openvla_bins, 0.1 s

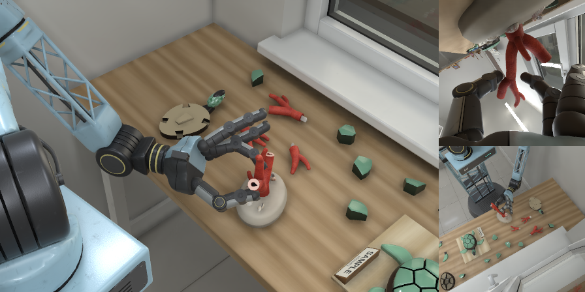R 64 63 1118, 96 19 -22, 25 -93 26, 36, tips 0 -31 176, 30 118 162, 0 28 178, -30 122 159. Base. Camera 945, 1 -71 -71

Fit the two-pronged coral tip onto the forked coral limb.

122 127 130 128 128 128 61 128 128 128 128 128 128 128 128 128 128 128 128 128 128 128
